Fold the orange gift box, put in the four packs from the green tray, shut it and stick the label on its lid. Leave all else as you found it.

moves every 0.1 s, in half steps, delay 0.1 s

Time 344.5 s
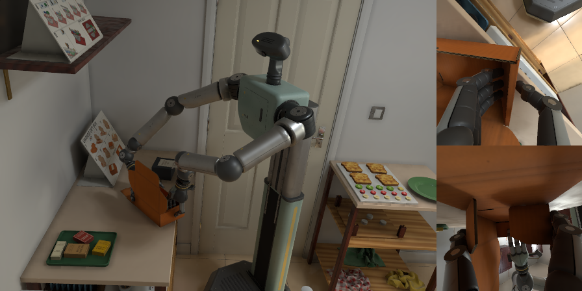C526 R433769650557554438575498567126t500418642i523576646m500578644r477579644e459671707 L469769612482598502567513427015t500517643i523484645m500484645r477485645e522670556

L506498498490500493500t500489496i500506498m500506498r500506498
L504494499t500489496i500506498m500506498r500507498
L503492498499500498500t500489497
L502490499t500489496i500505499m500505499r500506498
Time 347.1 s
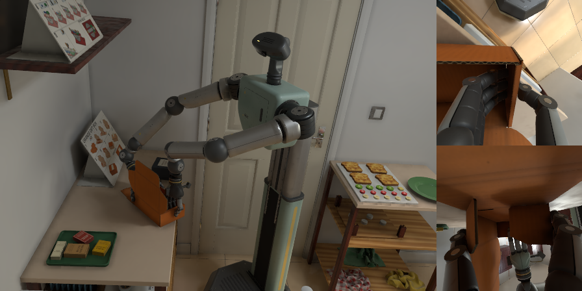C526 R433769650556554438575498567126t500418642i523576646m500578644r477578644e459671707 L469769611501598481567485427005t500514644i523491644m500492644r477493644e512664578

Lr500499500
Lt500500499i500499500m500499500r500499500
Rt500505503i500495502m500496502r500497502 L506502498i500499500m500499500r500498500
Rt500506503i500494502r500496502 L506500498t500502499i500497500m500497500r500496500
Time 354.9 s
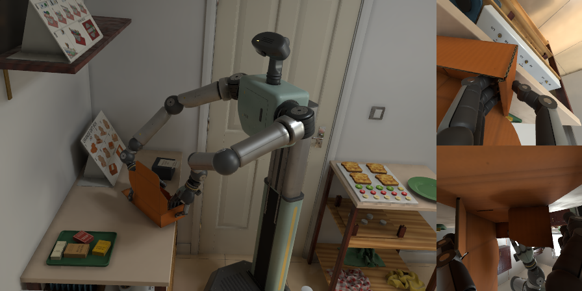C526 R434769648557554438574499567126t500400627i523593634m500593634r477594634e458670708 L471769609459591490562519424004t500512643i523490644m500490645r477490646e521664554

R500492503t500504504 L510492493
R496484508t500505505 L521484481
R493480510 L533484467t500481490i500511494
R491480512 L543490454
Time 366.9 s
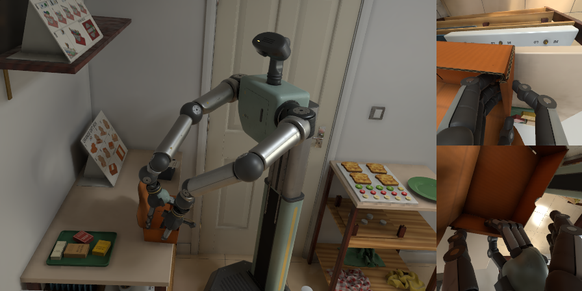C526 R463751584532594511583467545126t500417641i523577645m500577645r477577645e482649634 L463770571464592515487511401004t500512644i523489644m500490646r477491647e538654529

R507480510t500504502 Lt500502500i500499500m500499500r500499500
R508488507 Li500499500m500498500r500499500
Lt500502500i500499500r500499500
Lt500502500i500499500m500498500r500499500
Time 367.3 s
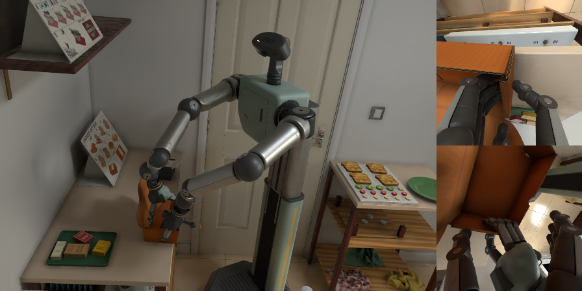C526 R463748584532594511583466545126t500421643i523577645m500577645r477577645e481647635 L463770570464592515487511401009t500514644i523487645m500488646r477489647e538654529

Lt500504500i500496500m500496500r500496500
Lt500504500
Lt500503500m500496500r500496499
Li500497501r500495499
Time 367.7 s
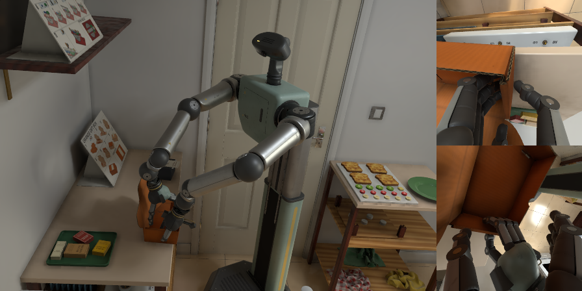C526 R463748584532594511583466545126t500421643i523577645m500577645r477577645e481647635 L463770570464592515487511401016t500518644i523484645m500484646r477486647e538654529

Lr500496500
L499498506t500501500i500499501m500499500
R502498506 L498498507i500500501m500499500
L499498506t500501501i500500501
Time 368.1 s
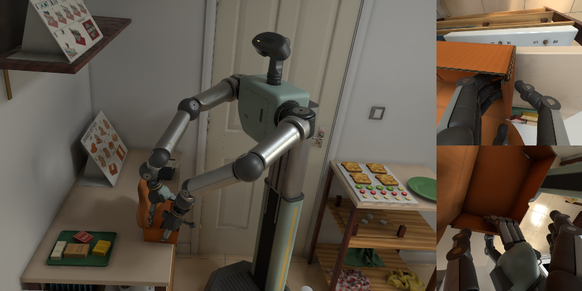C526 R463748584532594511583466545126t500421643i523577645m500577645r477577645e481647635 L462770571464592515487511401018t500519644i523482646m500483646r477482647e538654530

hold
hold
hold
R506490538503520500500t500503501i500497501m500499501r500499501
R510478566507538502500t500507501i500494501m500496502r500495502e413468594
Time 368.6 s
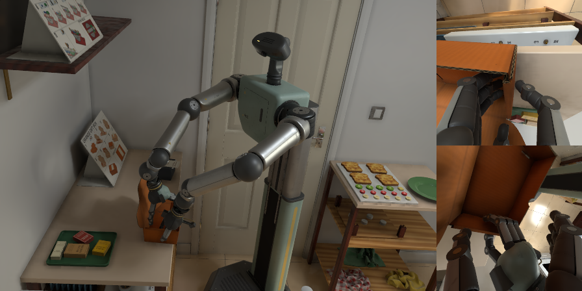C526 R464749585532594511583466543126t500421643i523576645m500577645r477577645e476646639 L462770571464592515487511401020t500520645i523482646m500482646r477482647e538654530

R503472580506550505500t500510501i500490501m500492502r500492502e405464620
R504480585508556504500t500509501i500489501m500489502r500489502 Lt500501500i500499500m500499500r500499500
R502486582509562506500t500507500i500489500m500489500r500490500 Lt500504500i500496500m500495500r500495500
R501498574509562506500t500508500i500490500m500490500r500490500 Lt500507500i500493500m500493500r500493500
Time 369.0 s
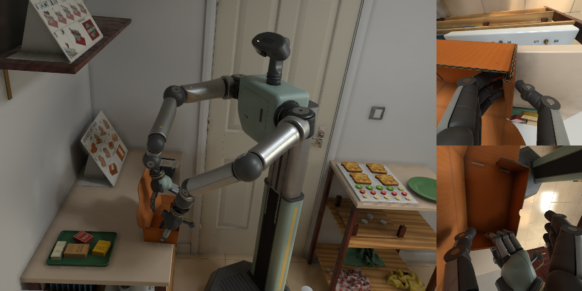C526 R464744601532595504595468506118t500431645i523565647m500568647r477568647e458641666 L462770571464592515487511401020t500520645i523482646m500482646r477482647e537654530

R496502568509562506500t500508500i500489500m500490500r500490500 L502496496492496486500
R495504569511562504500t500507500i500489500m500490500r500489500 L499492496483492471500
R495506572510562503500t500507500i500488500m500489500r500489500 L494470499478492461500
R494506575510564503500t500507500i500488500m500489500r500489500e489514588 L496444501477490460500
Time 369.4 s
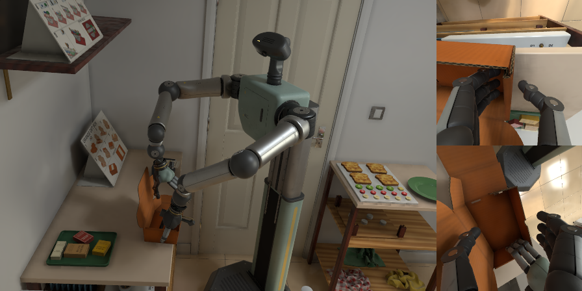C526 R463745616527596497588474461098t500440645i523552647m500555647r477555647e453645688 L463769570477597506492505400033t500526645i523476646m500476646r477476647e528651538

R496506574509562506500t500508500i500495500m500489500r500489500e495508582 L495426496481492469500
R496502568509562506500t500508500i500495500m500495500r500495500e499510574 L496424488489496483500
R499504561509562506500t500509500m500495500r500495500e503510570 L495454476494500489500
R500508560511562504500t500510500 L494492472494500489500
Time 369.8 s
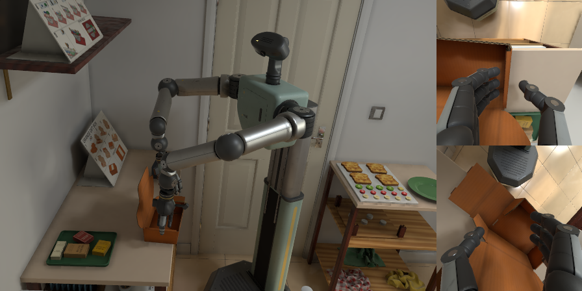C526 R461746631521597492561480423080t500447645i523544647m500545647r477545647e452647706 L461754568495600495497495400034t500527645i523475646m500475646r477475647e521642545

R496512558511562504500t500504500i500497500m500496500r500496500 L494508479
R492516556509562506500t500499500i500499500m500499500r500499500 L497504492498500497500
R493522553509562506500t500500499
R493522550509562506500t500504499i500501500
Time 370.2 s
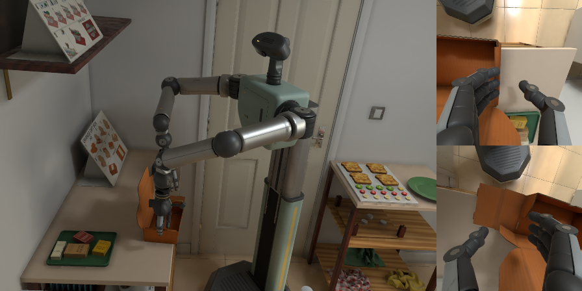C526 R460749642514599491526488404072t500453645i523541647m500542647r477542647e454649716 L460755564500600493496493400034t500527645i523475646m500475646r477475647e519643548

R495522549511562504500t500512499i500495499m500494499r500494499e509512528
R494522548512562506500t500501500i500501500m500500499r500500499e507508522
R494526548510564507500t500501500i500501500m500501500r500501500e509512521
R494530548509560506500e510518520
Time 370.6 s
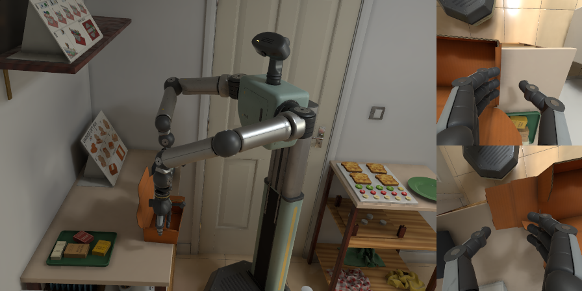C526 R458755655505600495474496404064t500458645i523540646m500540646r477540646e456652725 L460755565500600493496493400034t500527645i523475646m500475646r477475647e519643549

R494554542508554504500e509528508
R495580534508544504500e508540497
R499564518505526504500e504534489
R501524504
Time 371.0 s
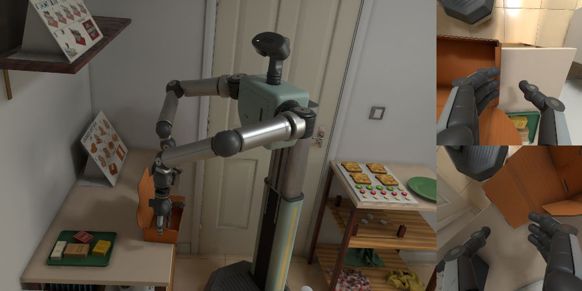C526 R456768663501600500441501419068t500457645i523542646m500542647r477542647e458659726 L460755565500600493496493400034t500527645i523475646m500475646r477475647e519643549

hold
R504496499
hold
hold
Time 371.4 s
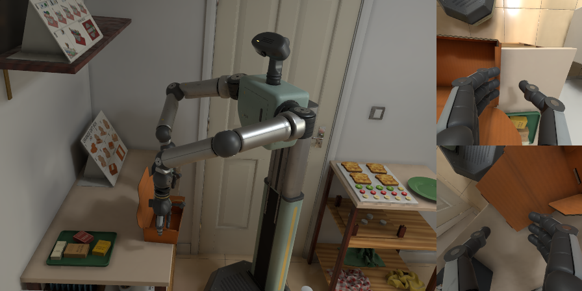C526 R456769663500600500440500420068t500457645i523542646m500542647r477542647e458659726 L460755565500600493496493400034t500527645i523475646m500475646r477475647e519643549

hold
R501498494 L505498496
R502498493
hold
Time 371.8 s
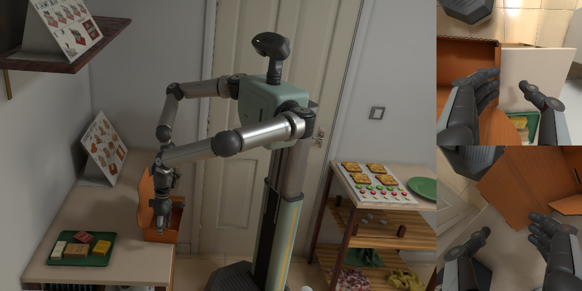C526 R456769663500600500440500420068t500457645i523542646m500542647r477542647e458659725 L460755564500600493496493400034t500527645i523475646m500475646r477475647e519643548

R503498498
hold
hold
L503504500
L504512502
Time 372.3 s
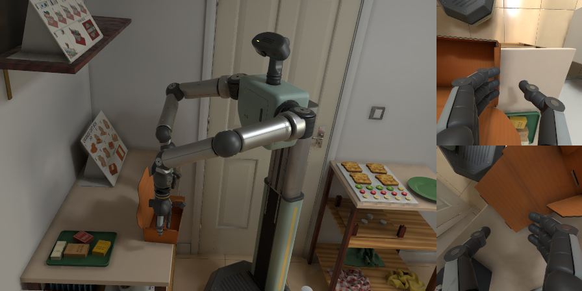C526 R456769662500600500440500420068t500457645i523542646m500542647r477542647e458659725 L460755564500600493496493400034t500527645i523475646m500475646r477475647e519643548

L504516502
L504518502
L504520502
L504526502r500498501
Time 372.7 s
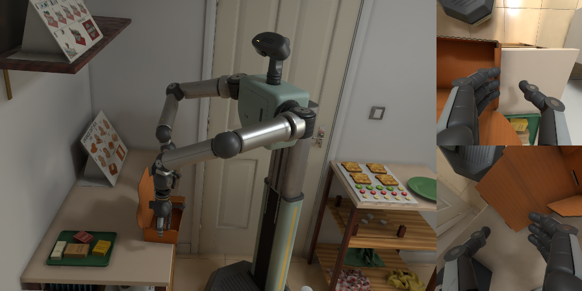C526 R456769663500600500440500420068t500457645i523542646m500542647r477542647e458659725 L460757565500600493496493400032t500527645i523477645m500477645r477477646e519645549

L503528500i500497502m500497502r500496502
L503528498i500495503m500495503r500494502
Li500494503m500494503r500493503
Li500493504m500493504r500491503
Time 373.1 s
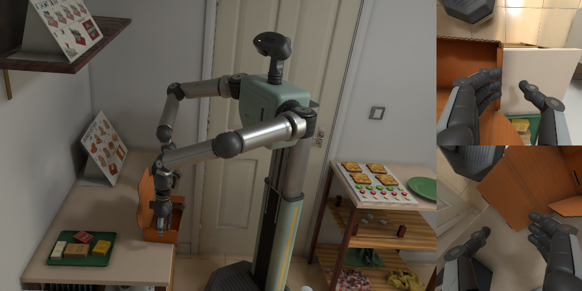C526 R456769663500600500440500420068t500457645i523542646m500542647r477542647e458659725 L460758566499600494496494400030t500527645i523479644m500479644r477480645e519646549

Li500492504m500492504r500490503
L505530496i500491504m500491504
L504538499i500490504m500490504r500489504
L504546499i500490504m500490504r500488504
